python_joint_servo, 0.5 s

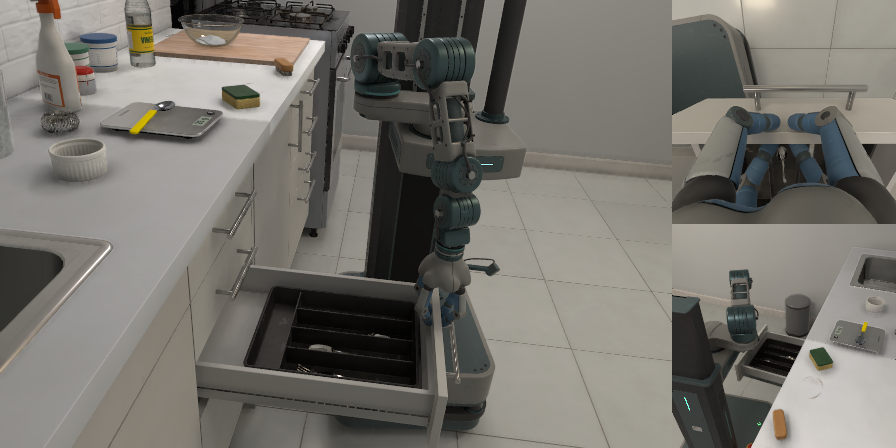R joints 97 -118 72 90 0 19 74, 399 -26 98, 0 -1 -100, 60 -80 1, 24, tips 0 -20 156, 20 0 156, 0 23 157, -23 0 157. Torso joints 535. Camera 1378 -317 855, -88 5 -48, 2 100 6
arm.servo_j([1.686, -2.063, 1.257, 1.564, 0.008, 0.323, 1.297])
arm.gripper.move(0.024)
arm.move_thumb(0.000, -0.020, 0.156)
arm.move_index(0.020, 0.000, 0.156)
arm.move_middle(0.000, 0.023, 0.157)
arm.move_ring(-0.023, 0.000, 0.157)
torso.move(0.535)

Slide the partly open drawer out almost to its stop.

arm.servo_j([1.680, -2.066, 1.255, 1.562, 0.003, 0.323, 1.304])
arm.gripper.move(0.020)
arm.move_thumb(0.000, -0.021, 0.156)
arm.move_index(0.021, 0.000, 0.156)
arm.move_middle(0.000, 0.024, 0.157)
arm.move_ring(-0.024, 0.000, 0.157)
